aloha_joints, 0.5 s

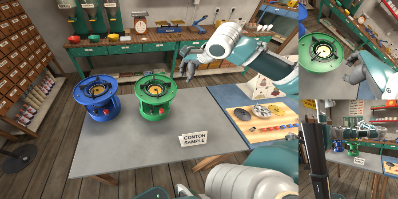R joints 109 90 -91 122 74 -78 43, 456 -361 318, 0 0 -100, 98 -18 0, 32, tips 15 23 124, 24 70 125, 6 70 126, -10 40 66, -21 39 59. Torso joints 742. Base. Head -23 48. Camera 124 -36 642, 62 -26 -74, -39 -92 0
[1.903, 1.564, -1.593, 2.124, 1.297, -1.356, 0.753, 0.33, 0.015, 0.023, 0.124, 0.024, 0.070, 0.125, 0.006, 0.070, 0.126, -0.010, 0.040, 0.066, -0.021, 0.039, 0.059, 0.742, 0.000, 0.000, 0.000, -0.400, 0.837]

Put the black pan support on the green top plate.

done
